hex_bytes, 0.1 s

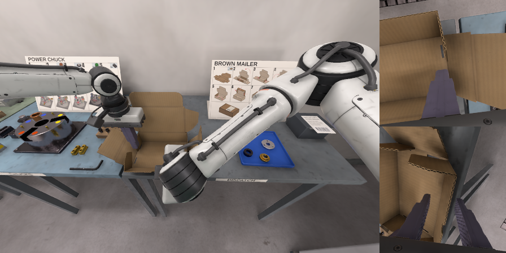R -78 417 222, -26 83 49, 0 50 -86, 45. L -215 394 317, 0 100 2, -100 0 2, 0. Base. Head -5 43. Camera 456, 0 68 73, 100 0 0

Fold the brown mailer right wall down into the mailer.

800800800800800800B18800800800800800800FFF800800800800800
